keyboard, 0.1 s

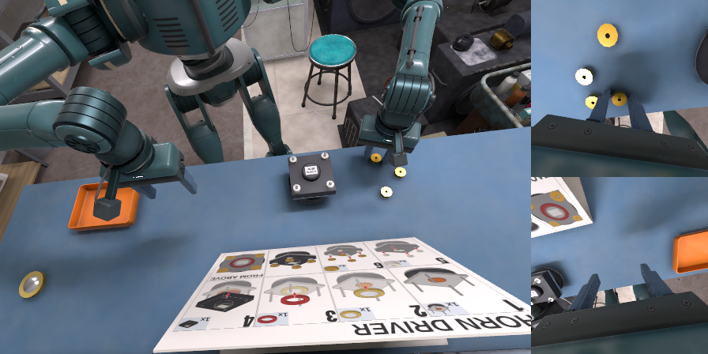R -236 423 197, -1 100 1, -100 -1 -8, 72. L 199 571 324, 0 100 0, -95 0 32, 33. Base. Camera 587, -12 89 45, 99 13 0

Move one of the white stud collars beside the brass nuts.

L> r5
